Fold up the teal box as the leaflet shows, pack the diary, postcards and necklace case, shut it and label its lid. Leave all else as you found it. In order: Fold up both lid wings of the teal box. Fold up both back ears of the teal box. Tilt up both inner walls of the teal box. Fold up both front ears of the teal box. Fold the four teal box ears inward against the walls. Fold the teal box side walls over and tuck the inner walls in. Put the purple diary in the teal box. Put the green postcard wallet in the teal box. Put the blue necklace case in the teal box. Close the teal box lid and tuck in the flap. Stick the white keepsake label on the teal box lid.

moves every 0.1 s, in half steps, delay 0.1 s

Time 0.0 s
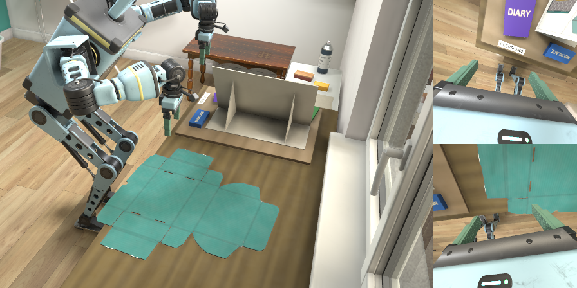C534 R477722594500600500481500402110e408679563 L503707720501600500481500402110e481663793

hold
L500490500
L500476500
L500456500
L500442500
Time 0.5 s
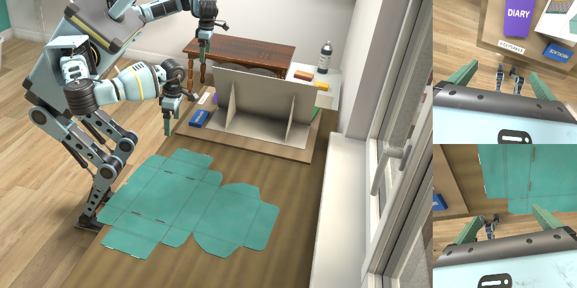C534 R477722594500600500481500402110e408679563 L503703720500600500481500402110e481663793

L500442500
L500456500
L500474500
hold
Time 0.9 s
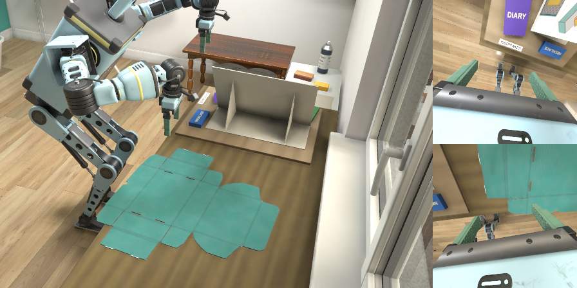C534 R477722594500600500481500402110e408679563 L503692720501600500481500402110e480658791

hold
hold
R500494500e502508500 L500494498e505506497
R500478500e506516501 L498480498e512518492
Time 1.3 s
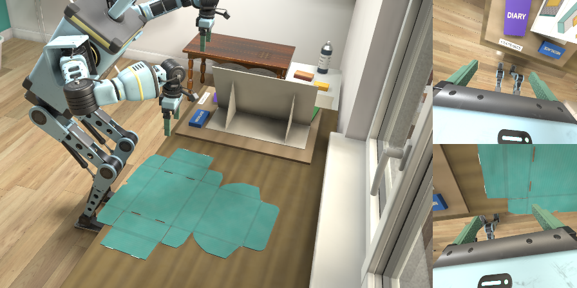C534 R477722594500600500481500402110e408679563 L503692720501600500481500402110e480657791

R500464500e509518504 L498462500e517522485
R500452500e511508506 L500452500e516512483
R500446500e513498509 L502446500e510500480
R500460500e509496508 L500462500e505492487
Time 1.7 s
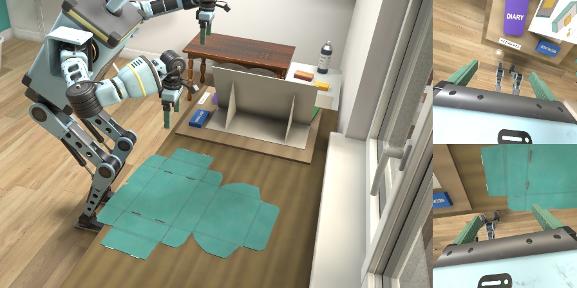C534 R477713594500600500481500402110e410681563 L503682720501600499481499402110e483660788

R500464500e508498510 L500466500e499480494
R502468500e508496510 L500468500e496468499
R500484500e506506509 L502482500e496474501
Re503514507 L502498500
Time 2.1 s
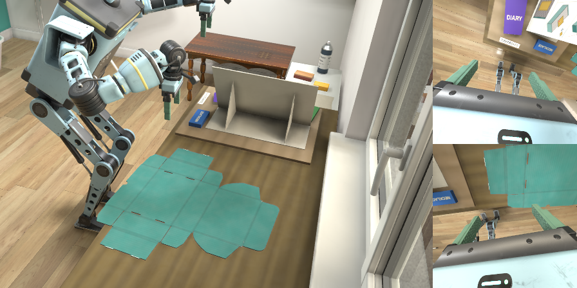C534 R477705594500600500481500402110e412680565 L503675720501600500481500402110e483656786

hold
hold
hold
hold
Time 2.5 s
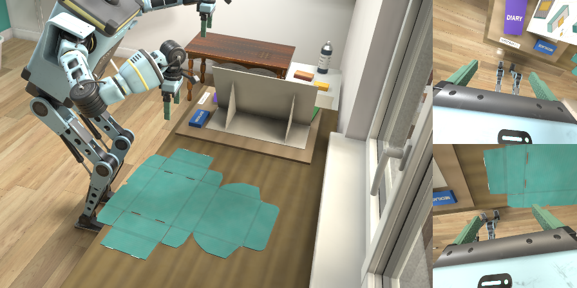C534 R477706594500600500481500402110e413682566 L503675720501600500481500402110e483655786

R500500500
B501498500
B501495499
B502492498
R500500498 B502490498
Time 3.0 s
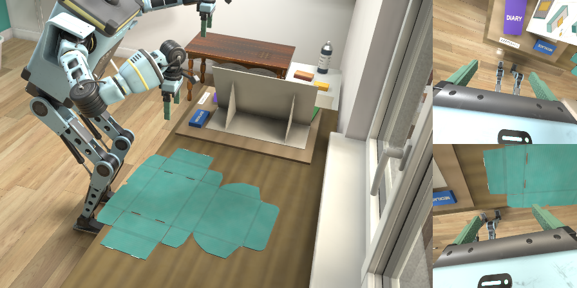C534 R477706593500600500481499402110e413682565 L504675719501600500481500402110e483654785

B503488498
B503486498
B504483497
B505481497
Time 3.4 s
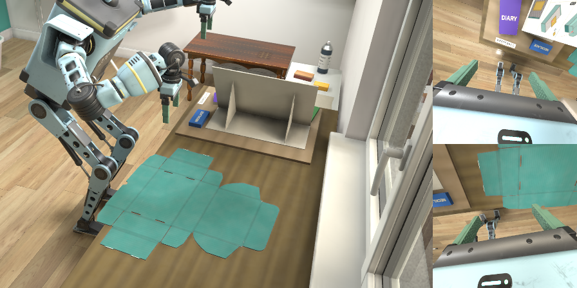C534 R477706587500600500481499402110e412682560 L504675713501600500481500402110e483654779

B505478496
B506476496
B506474496
B506473495
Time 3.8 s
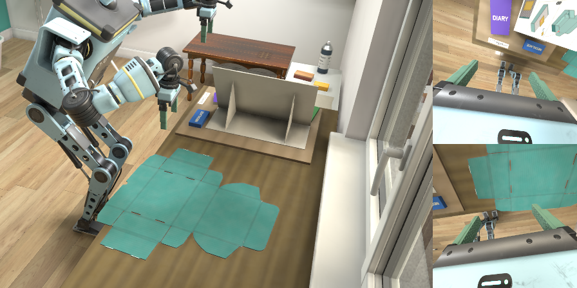C534 R476706577500600500480500402110e411682550 L504675702501600500479500402110e485654768

B507471495
B507469495
B508468494
B508467494
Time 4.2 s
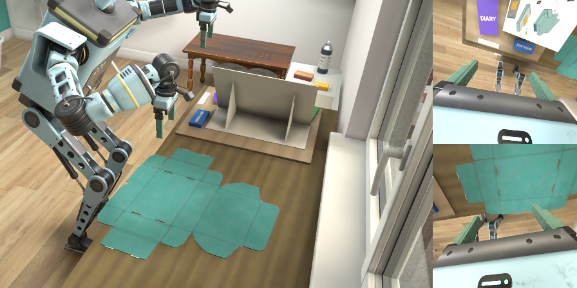C534 R474706562500600500478500402110e409682537 L505675688501600500478500402110e486654754

B508465494
B508464494
B509462493
B509462493
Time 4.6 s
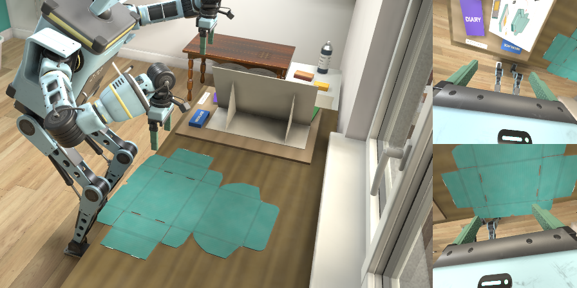C534 R472706545500600500476500403110e406682520 L505675670501600500476500403110e487654736

B509461493
B509461494
B510460493
B510460493
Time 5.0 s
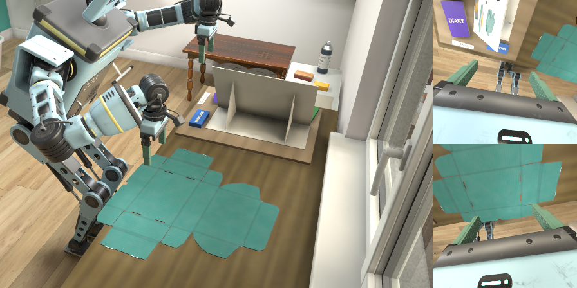C534 R469706526500600500474500403110e403682502 L505675649501600500474500403110e489654716

B509460493
B509460493
B509460493
B510460493
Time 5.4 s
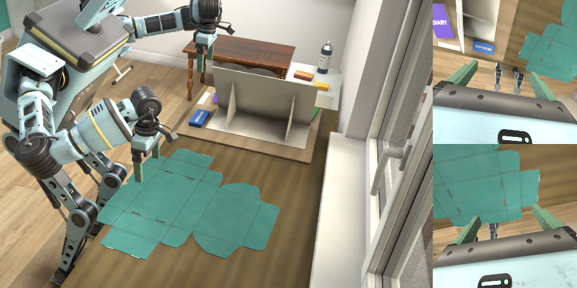C534 R466706506500600500472500404110e399682484 L504675628501600500472500404110e489654696

B510461493
B509461493
B508462494
B508464494
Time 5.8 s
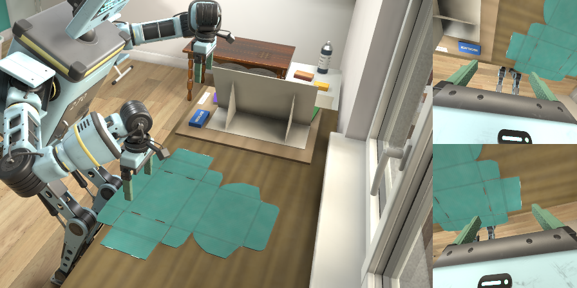C534 R463706486500600500470500405110e395682466 L503675608500600500470500405110e490654676

B509465494
B509466494
B508467494
B507468494
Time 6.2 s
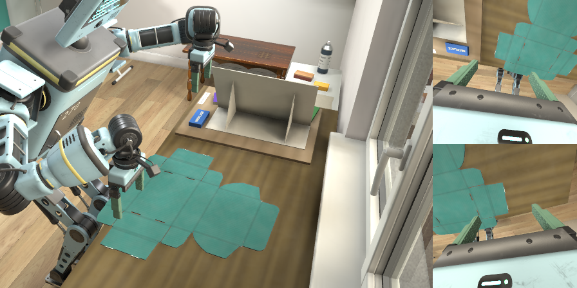C534 R459706469500600500468500405110e392682449 L502675590501600500468500405110e490654658

B507470495
B507472496
B506474496
B505476496
